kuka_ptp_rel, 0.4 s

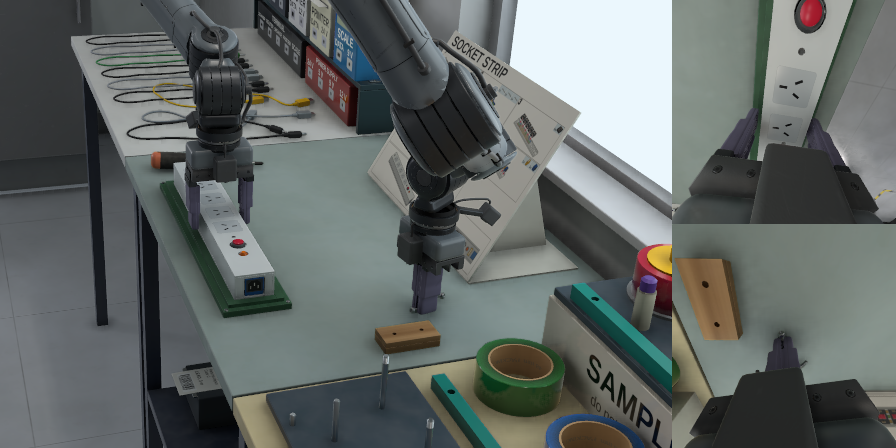R joints 30 29 -74 83 -60 -46 -67, 331 -131 12, 0 0 -100, -19 98 0, 2. L joints -8 44 -66 116 -26 -70 7, 100 146 46, 0 0 -100, -100 1 0, 71. Torso joints 639. Base. Camera -280 -1317 786, 33 83 -44, 94 -34 5

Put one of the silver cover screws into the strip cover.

R: PTP_REL {A1 -0.97, A2 0.51, A3 3.24, A4 5.56, A5 -6.98, A6 -2.91, A7 10.78}
R: GRIP(0.0)
